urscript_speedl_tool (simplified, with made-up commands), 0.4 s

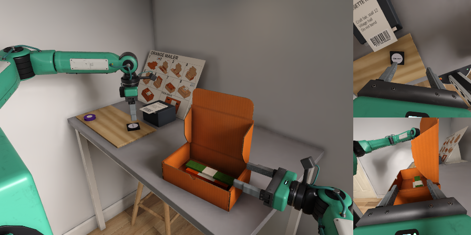R 180 444 533, -80 3 61, 61 0 80, 80. L -186 416 902, 0 100 0, 15 0 -99, 81. Base. Camera 525, -1 44 90, 100 2 0

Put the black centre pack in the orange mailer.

right: speedl(in_tool([0.000, 0.000, 0.000, 0.00, 0.00, 0.00]), a=5)
right: rq_move(69)
left: speedl(in_tool([-0.021, -0.121, 0.008, 0.00, 0.00, -0.32]), a=5)
left: rq_move(68)
set_base([0.000, 0.000, 0.000])
